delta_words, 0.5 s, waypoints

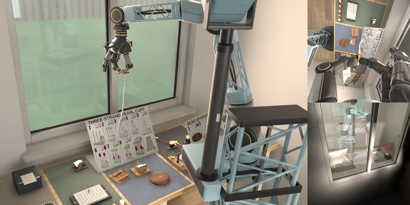R -144 465 1413, -1 100 -1, -68 0 73, 2, tips 0 -15 159, 30 96 176, 0 10 161, -30 95 176. Camera 1054, 2 40 92, 100 -4 0

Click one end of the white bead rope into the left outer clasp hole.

R right 157 up 8 away 140 cw 34 tipright 1 close 2t500515490i500500500m500476484r500500500
